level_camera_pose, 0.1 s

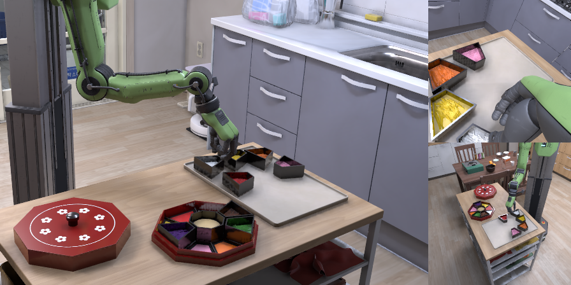R 54 703 1580, -13 96 25, 83 24 -50, 17, tips 15 31 125, 23 63 125, 6 63 125, -10 40 66. Base. Camera 788, 2 39 92, 100 -5 0
R513676645487596525583524450017t500500500i500500500m500500500r500500500 B500500500

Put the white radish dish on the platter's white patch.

R513676646487596526584525451017r500500499
